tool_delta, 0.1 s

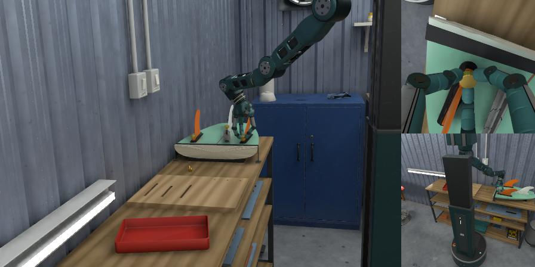R 171 473 1982, -2 100 4, -90 -4 43, 18, tips 0 -16 151, 14 8 151, -16 9 152. Base. Camera 587, -1 22 97, 100 4 0

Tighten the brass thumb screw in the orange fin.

R498501499500501555485t500517490i477486484m524486484 B500500500
